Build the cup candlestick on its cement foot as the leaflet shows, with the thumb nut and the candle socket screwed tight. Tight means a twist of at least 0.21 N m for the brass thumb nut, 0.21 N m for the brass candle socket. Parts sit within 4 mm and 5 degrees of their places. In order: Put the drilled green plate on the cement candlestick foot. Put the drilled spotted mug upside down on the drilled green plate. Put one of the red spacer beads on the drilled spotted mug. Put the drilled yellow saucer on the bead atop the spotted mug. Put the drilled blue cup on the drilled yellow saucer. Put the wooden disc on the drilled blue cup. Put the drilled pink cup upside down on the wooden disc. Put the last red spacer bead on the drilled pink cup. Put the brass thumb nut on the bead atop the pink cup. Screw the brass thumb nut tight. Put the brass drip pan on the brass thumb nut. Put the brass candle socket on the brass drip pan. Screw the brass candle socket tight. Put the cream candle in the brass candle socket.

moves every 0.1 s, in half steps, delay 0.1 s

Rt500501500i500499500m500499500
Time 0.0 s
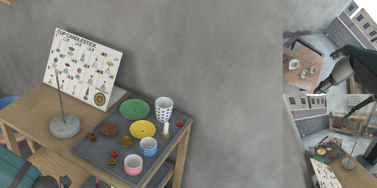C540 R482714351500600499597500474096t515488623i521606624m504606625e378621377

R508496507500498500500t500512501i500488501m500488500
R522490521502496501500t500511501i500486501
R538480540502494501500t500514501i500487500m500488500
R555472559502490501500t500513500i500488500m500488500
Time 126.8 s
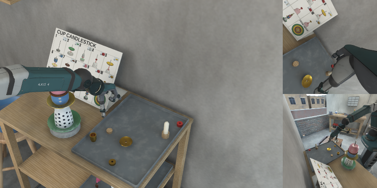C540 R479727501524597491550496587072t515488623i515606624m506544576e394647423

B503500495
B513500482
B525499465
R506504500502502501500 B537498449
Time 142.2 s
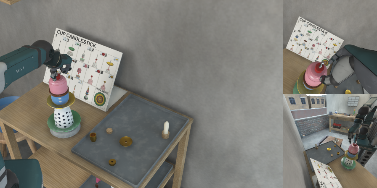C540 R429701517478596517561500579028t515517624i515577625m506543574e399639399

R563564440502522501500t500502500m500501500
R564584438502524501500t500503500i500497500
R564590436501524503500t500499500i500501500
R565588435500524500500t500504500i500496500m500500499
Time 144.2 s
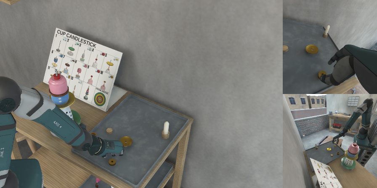C540 R481763468493595530598500522024t515520624i515574625m506543574e417642414

R501500498
hold
R501502498
hold
R501500498500500500500
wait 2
R499516502
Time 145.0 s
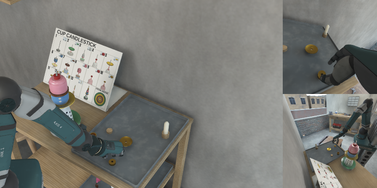C540 R482763467493595530598500522024t515520624i515574625m506543574e417642414

R499530504
R499540502
R498540499
R498536499
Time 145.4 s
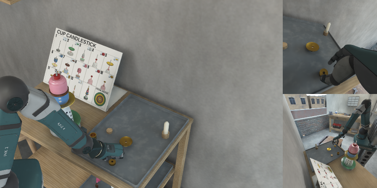C540 R481770468493595530598500522024t515520624i515574625m506543574e424644418

R500528500
R500516500
hold
hold
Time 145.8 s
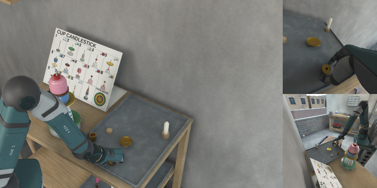C540 R481774468493595530598500522024t515520624i515574625m506543574e427646421

Rt500505500i500496500
hold
Rt500505500i500495500
Rt500504500i500495500
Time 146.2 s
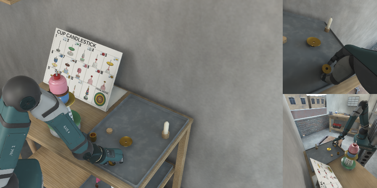C540 R481774468493595530598500522018t516524624i515571625m506543574e427646421

Rt500504500i500495500
Rt500504500i500495500
Rt499500500i500499500
Rt500504499i501495499m500500499
Rt500509497i501490497m500500497
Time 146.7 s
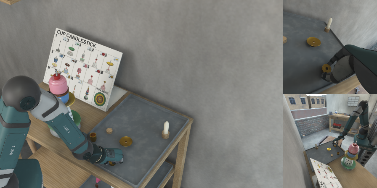C540 R481774468493595530598500522014t515526625i515567626m506543574e427646421

Rt501513496i502487496
Rt501512497m500500497
Rt501513497m500500497
Rm500500497
